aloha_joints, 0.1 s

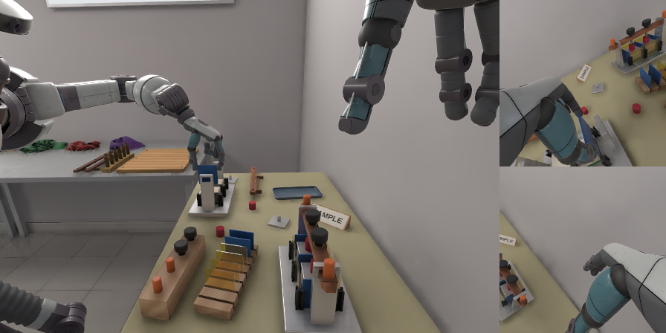R joints 23 110 19 91 105 -64 8, 680 -611 430, 0 0 -100, 100 0 0, 119, tips 21 -14 152, 30 130 154, 6 130 155. L joints 125 54 -96 128 65 -59 60, 629 73 172, -5 -11 -99, -91 42 0, 41, tips 21 -15 153, 21 -96 154, 8 -55 78. Torso joints 407. Base. Camera 446 -784 461, 35 88 -32, 93 -37 -2
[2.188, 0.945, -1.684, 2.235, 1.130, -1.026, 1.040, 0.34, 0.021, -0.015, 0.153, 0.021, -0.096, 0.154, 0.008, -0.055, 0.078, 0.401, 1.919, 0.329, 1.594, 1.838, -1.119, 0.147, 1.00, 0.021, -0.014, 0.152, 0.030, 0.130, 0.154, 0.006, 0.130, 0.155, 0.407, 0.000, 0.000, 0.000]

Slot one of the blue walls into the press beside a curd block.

[2.140, 0.942, -1.704, 2.236, 1.059, -1.005, 1.064, 0.21, 0.023, -0.036, 0.151, 0.024, -0.076, 0.152, 0.008, -0.056, 0.078, 0.400, 1.918, 0.327, 1.596, 1.836, -1.117, 0.148, 1.00, 0.021, -0.014, 0.152, 0.030, 0.130, 0.154, 0.006, 0.130, 0.155, 0.410, 0.000, 0.000, 0.000]
